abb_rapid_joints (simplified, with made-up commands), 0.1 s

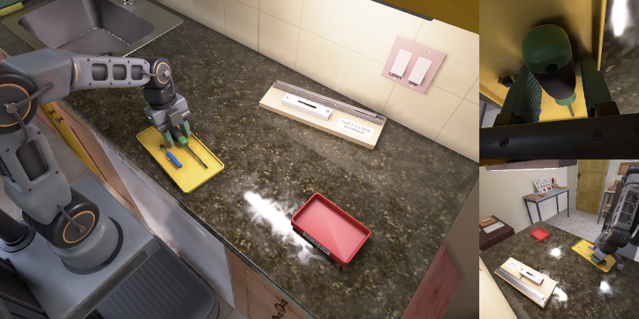R joints -9 2 123 -16 60 117, 392 9 20, -3 -25 -97, 99 -15 0, 42. Torso joints 404. Base. Camera 91 -520 686, 42 42 -80, 67 -74 -3
MoveAbsJ [-9.4,1.9,123.1,-15.9,60.3,116.6], v10, fine, tool0;
g_MoveTo 41.9;
Set_torso [404.0];
Set_base [0.0,0.0,0.0];

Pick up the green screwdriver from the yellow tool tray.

MoveAbsJ [-10.2,2.1,122.8,-16.0,60.6,117.5], v40, fine, tool0;
